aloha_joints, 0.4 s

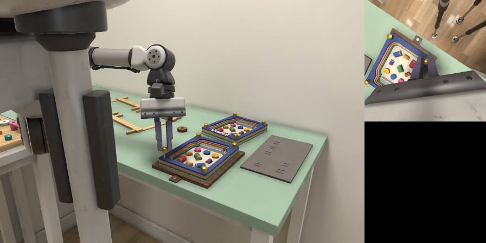R joints -44 101 74 140 51 79 59, 419 -176 62, -36 -16 -92, -42 91 0, 13. Torso joints 537. Base. Camera -205 -377 371, 91 23 -35, 25 -97 1
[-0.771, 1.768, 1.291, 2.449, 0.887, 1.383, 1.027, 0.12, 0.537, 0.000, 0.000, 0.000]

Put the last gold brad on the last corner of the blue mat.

[-0.769, 1.764, 1.301, 2.451, 0.897, 1.379, 1.032, 0.07, 0.537, 0.000, 0.000, 0.000]
